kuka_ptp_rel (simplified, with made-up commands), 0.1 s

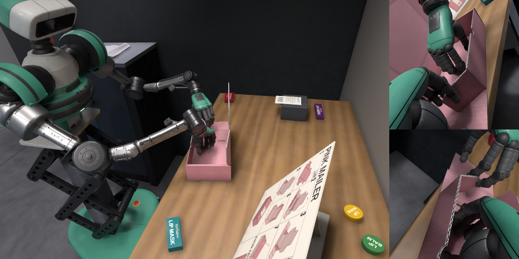R joints 56 11 -47 66 66 -75 -49, 550 11 21, 0 -6 -100, 13 99 -6, 37, tips 15 24 124, 23 79 127, 4 74 127, -12 70 122, -27 72 109. L joints 29 27 -13 93 67 -75 -47, 532 152 51, 8 -18 -98, -46 86 -20, 46, tips 15 -15 124, 20 -68 126, 2 -84 126, -13 -79 122, -27 -82 109. Torso joints 255. Base. Camera 707 -738 649, -19 80 -57, 98 16 -9

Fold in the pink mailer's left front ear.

R: PTP_REL {A1 -0.01, A2 -0.05, A3 -0.01, A4 -0.19, A5 0.01, A6 0.07, A7 -0.13}
R: GRIP(46.1)
R: SET_middle({middle_x -0.1, middle_y -1.4, middle_z -0.4})
L: PTP_REL {A1 -0.16, A2 0.03, A3 0.10, A4 0.02, A5 0.11, A6 0.13, A7 -0.20}
L: GRIP(51.1)
L: SET_index({index_x 2.3, index_y 0.0, index_z -0.4})
